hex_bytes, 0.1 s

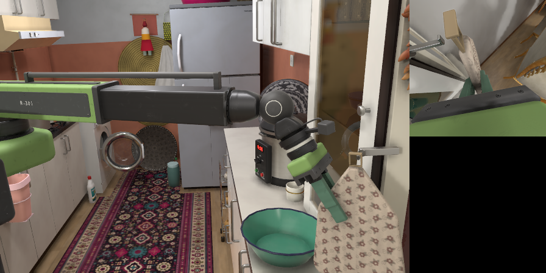R 265 377 640, 47 82 -32, -56 0 -83, 16. Camera 687, -1 30 96, 100 5 0

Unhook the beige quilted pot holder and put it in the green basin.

8038017FD800800800E68
